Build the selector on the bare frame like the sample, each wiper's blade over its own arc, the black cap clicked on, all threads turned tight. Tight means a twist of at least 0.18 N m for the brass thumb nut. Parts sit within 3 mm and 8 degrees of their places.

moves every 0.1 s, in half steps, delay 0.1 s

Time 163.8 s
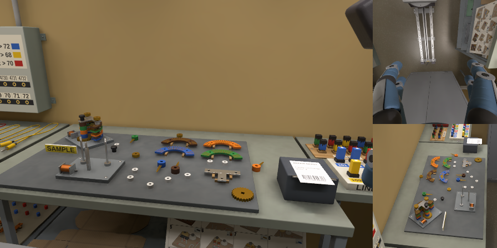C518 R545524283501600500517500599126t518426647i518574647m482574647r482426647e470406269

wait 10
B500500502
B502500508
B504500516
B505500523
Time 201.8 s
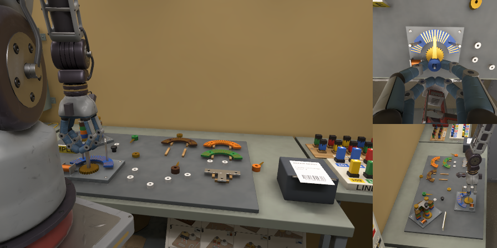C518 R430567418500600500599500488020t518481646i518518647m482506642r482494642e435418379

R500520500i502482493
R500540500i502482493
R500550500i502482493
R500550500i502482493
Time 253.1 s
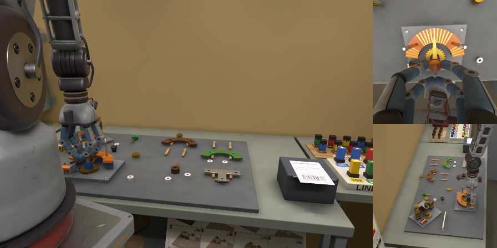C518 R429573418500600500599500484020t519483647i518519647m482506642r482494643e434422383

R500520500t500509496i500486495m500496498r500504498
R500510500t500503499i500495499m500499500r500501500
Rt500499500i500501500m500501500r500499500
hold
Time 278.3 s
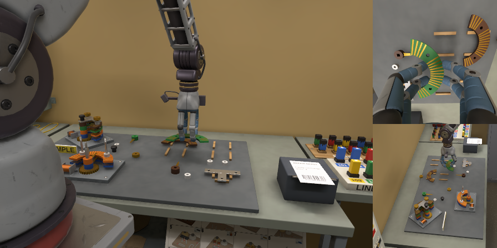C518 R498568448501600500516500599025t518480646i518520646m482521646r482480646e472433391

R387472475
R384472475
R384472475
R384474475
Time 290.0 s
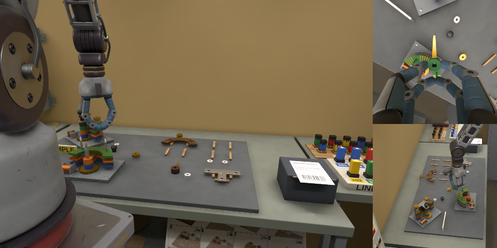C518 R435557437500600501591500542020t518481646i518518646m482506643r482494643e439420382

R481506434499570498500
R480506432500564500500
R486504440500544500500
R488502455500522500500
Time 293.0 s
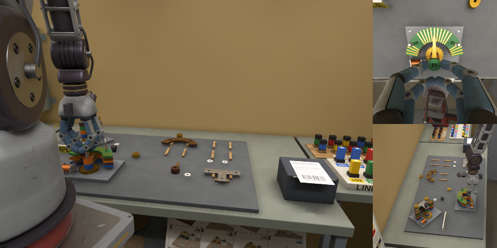C518 R430567417500600500599500487020t518481646i518518646m482506643r482494643e435418379

R500530500
R500532500
R500522500t500510497i500487496m500496499r500504499
R500512500t500503499i500495499m500499500r500501500
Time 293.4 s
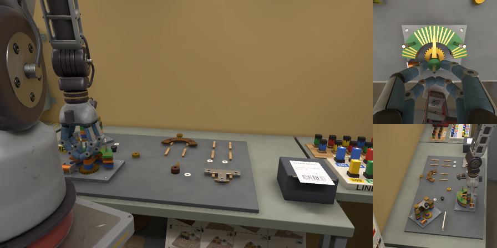C518 R430572417500600500599500487021t518481646i518518647m482506643r482494643e434421383

Rt500499500i500500499m500501500r500499500
Ri500501500
Rt500499500
Ri500501500m500501500r500499500
Rt500497500i500503500m500503500r500497500
Rt500495499i500505499m500509501r500491501
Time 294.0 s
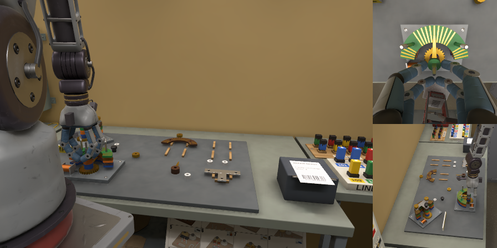C518 R430573417500600500599500487026t518478647i518521647m482509643r482492643e434422384

Rt500497500i500503500m500512503r500488503
Rm500511503r500489503
Rt500501500m500507502r500492502
Rm500504501
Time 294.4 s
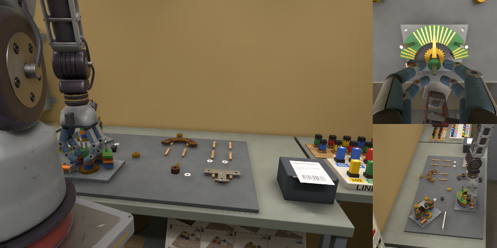C518 R430573417500600500599500487032t518475647i518524647m482520646r482480646e434422384

hold
Rm500502500
hold
R500496500t500501500i500498500m500499500r500501500
R500476500i500497499m500498500r500502500
R500456500t500505499i500492498m500492498r500507498
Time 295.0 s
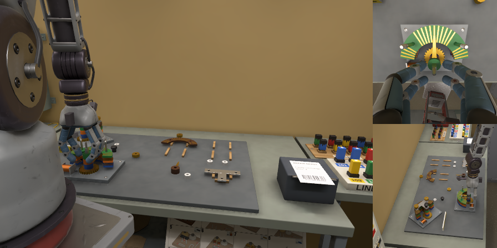C518 R430572417500600500599500487030t518476646i518523647m482523646r482478646e435421382

R500442500t500502500i500499500m500499500r500501500
R503442501t500503499i500495499m500495499r500504499
R522456500500494500500t500499501i500503501m500503501r500497501
R545476500498484501500
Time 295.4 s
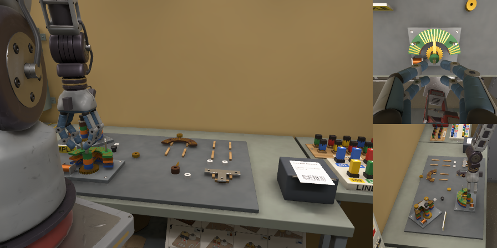C518 R430560417500600501599500487022t518480646i518518646m482518646r482482645e437414373

R571496500498462501500r500497501
R591514501500442500500
R603526501500430500500
R604530500500424500500
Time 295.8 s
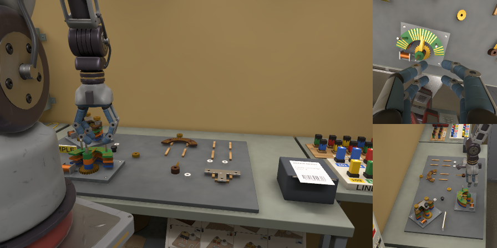C518 R447560417499600500598501520027t518478647i518521646m482521646r482479646e448415375

R603530501502424499500
R603532501502424499500
R604532500500424500500
R604532502500424500500
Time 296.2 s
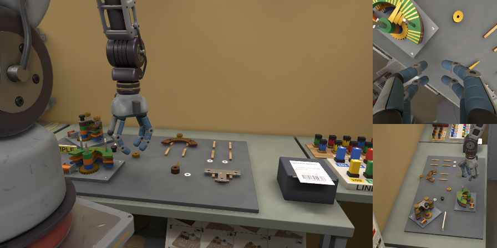C518 R467566417499600500577500564027t518478647i518521647m482521646r482479646e458418378

R603532501502422499500
R603532501502424499500
R600530500499428498500
R593530500499436498500
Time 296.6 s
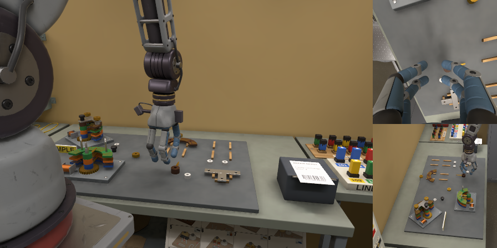C518 R490573417499600500530500595027t518478647i518521647m482521646r482479646e474425382

R574524500502458499500
R552516500502480499500
R528508499499492498500
R512504500
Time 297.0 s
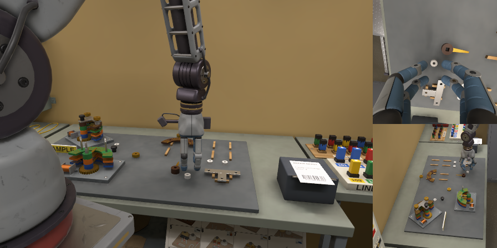C518 R506578417500600500497500600027t518478647i518521647m482521646r482479646e485431383

hold
hold
R500500500
hold
R500504500
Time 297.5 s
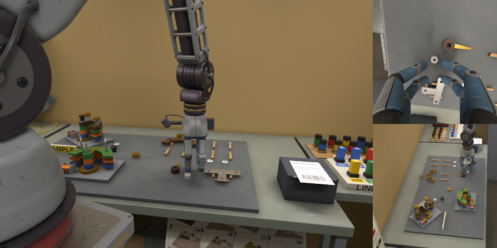C518 R508579417500600500496500600027t518478647i518521647m482521646r482479646e486431383

R500518500
R500534500
R500536500
R500526500
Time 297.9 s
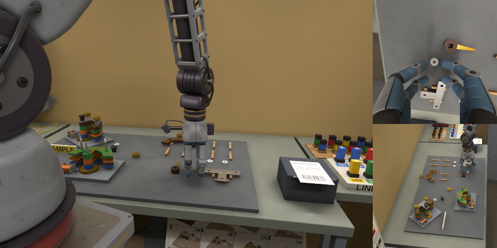C518 R508584417500600500496500600027t518478647i518521647m482521646r482479646e487434385

R500514500
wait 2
Rt500502500i500499500m500499500r500501500
Rt500506500i500495500m500496500r500504500
hold
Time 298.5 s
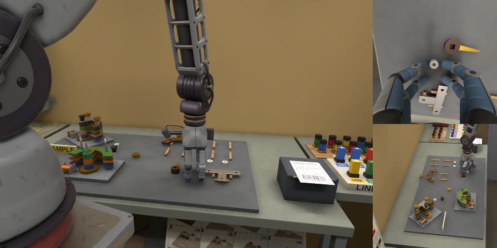C518 R508586417500600500496500600025t518480647i518521646m482521646r482479646e488437387

Rt500506500i500495500m500496500r500505500
Rt500504500i500495500m500496500r500505500
Ri500495500m500496500r500505500
Rt500502499i500498499m500499500r500501500
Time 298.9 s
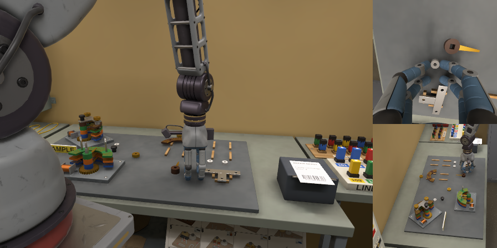C518 R508586417500600500496500600016t518485647i518517647m482516646r482484646e488437387

Rt500506498i500493497m500495498r500505498
Rt500509496i500488495m500491496r500509496
Rm500491496
Rt500509497i500487496m500493498r500506498
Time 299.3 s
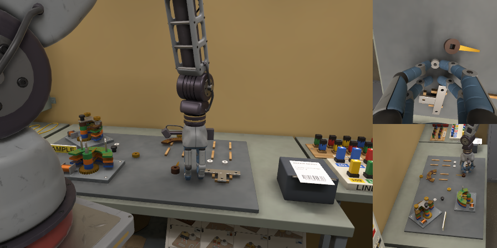C518 R508586417500600500496500600013t518487647i518516646m482511645r482490645e488437387

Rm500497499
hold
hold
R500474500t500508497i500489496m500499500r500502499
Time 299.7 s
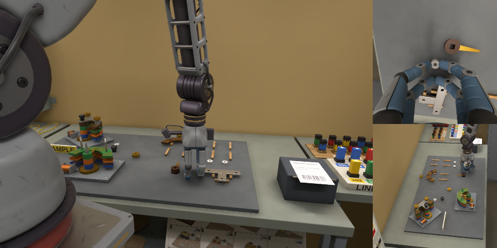C518 R508586417500600500496500600012t518487647i518515647m482507643r482493644e488437387

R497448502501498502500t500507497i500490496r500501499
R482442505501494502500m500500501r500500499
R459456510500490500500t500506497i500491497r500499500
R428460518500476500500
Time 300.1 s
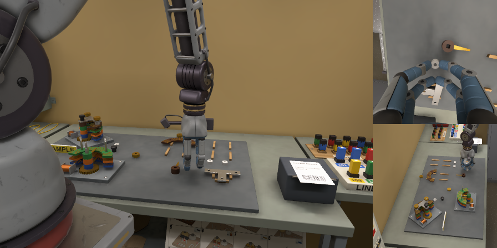C518 R505577418500600500493500600012t518487647i518515646m482508644r482493643e482429382

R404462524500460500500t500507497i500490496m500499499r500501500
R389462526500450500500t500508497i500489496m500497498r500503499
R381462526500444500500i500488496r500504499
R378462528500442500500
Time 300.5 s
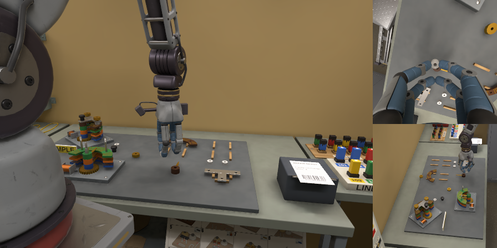C518 R484568423501600500463500593012t518487646i518515646m482507644r482493643e466422381

R379462530498444501500
R385466528499448503500
R391472527501450502500
R393484526501450502500
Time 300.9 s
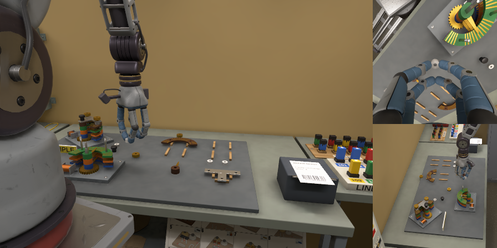C518 R458561429501600500429500570012t518487646i518515647m482507644r482494643e450418379

R393492526498452501500
R395500525498456501500
R399504524501460502500
R422506519501474502500
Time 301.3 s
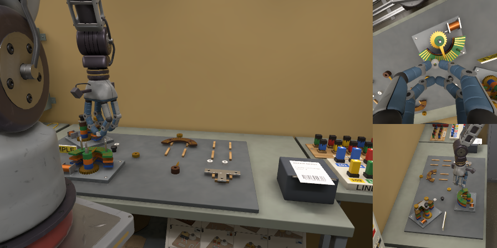C518 R434559435501600500409501541012t518487646i518515647m482507644r482494643e437420381

R448504512501488502500
R472500508
R486500504500498500500
hold
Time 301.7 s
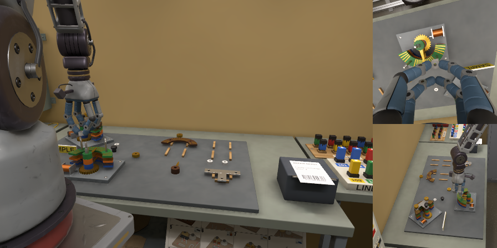C518 R424560437500600501405500532012t518487646i518515647m482507644r482494643e433421382

hold
hold
R500502500
R499506498
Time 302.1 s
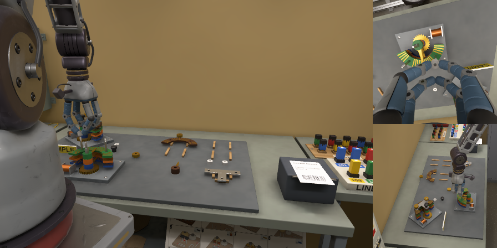C518 R424560438501600500405500532012t518487646i518515647m482507644r482494643e433421383

R497510499
R497510499
R500510500
R500508500
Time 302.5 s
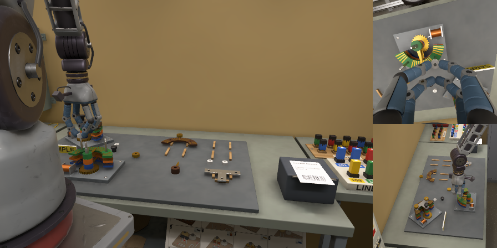C518 R424562437501600500405500532012t518487646i518515647m482507644r482494643e432422384

R500506500
hold
hold
hold
R500522500
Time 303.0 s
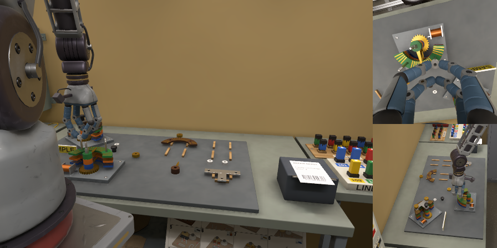C518 R424563437501600500405500532012t518487646i518515647m482507644r482494643e432423384

R500544500
R500546500
R502532499t500506498i500491496m500498499r500501499
R500518500t500502499i500497499m500499500r500501500
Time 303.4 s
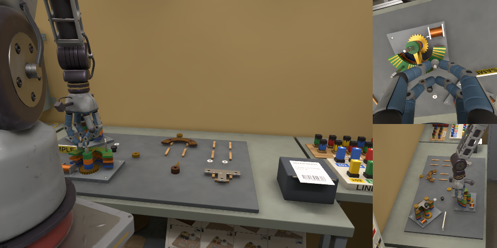C518 R424571437501600500405500532012t518487646i518515647m482507644r482494643e431428390

R500506500t500499500i500501500m500501500r500499500
hold
Ri500501500m500501500r500499500
Rt500499500i500501500m500501500r500499500
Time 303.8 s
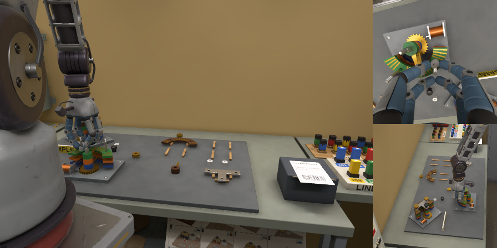C518 R424572437501600500405500532015t518485647i518516647m482508644r482493644e431428390

Rt500497500i500503500m500503500r500497500
Rt500494500i500506500m500508501r500492501
Rm500509502r500490502
Ri500503500m500508502r500491502
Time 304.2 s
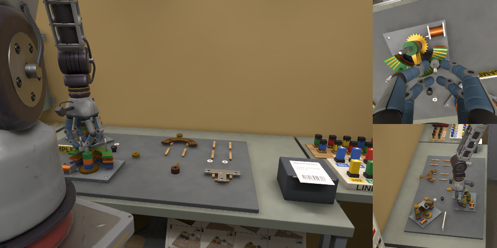C518 R424572437500600500405500532021t518482647i518519647m482512644r482490644e431428390

Rr500494502
Ri500499500m500503501
hold
hold
R500478500t500499500m500502500r500498500
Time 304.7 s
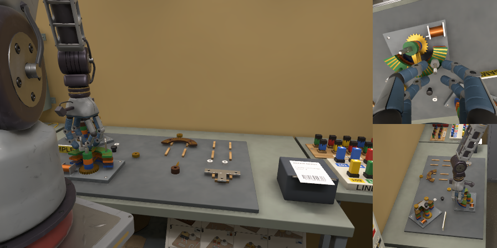C518 R424572437501600500405500532026t518479647i518521647m482520646r482480646e431428390

R500456500
R500444500
R503446501
R522456500498502501500
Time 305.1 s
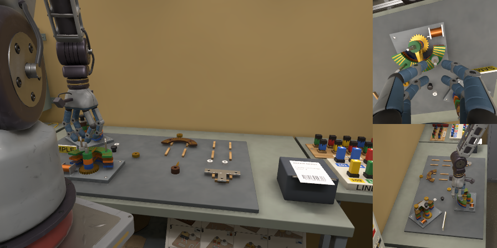C518 R424564437501600500405500532027t518478647i518521647m482521646r482479646e432424385

R548472500498508501500
R578490500500520500500
R600500500500532500500
R615510502500540500500
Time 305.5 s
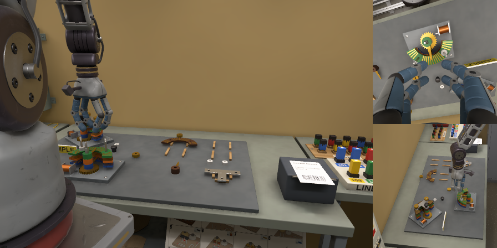C518 R436558437500600500409500542027t518478647i518521647m482522646r482479646e442420381

R621514501500546500500
R623520499500548500500
R623526499501548497500
R621530501501550497500
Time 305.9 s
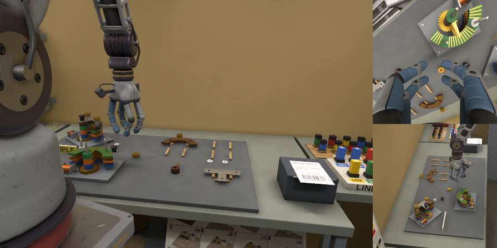C518 R460561437499600500426499567027t518478647i518521647m482522646r482479646e453421383

R621528501499550498500
R621528501500548500500
R620530499500548500500
R621530501501548497500
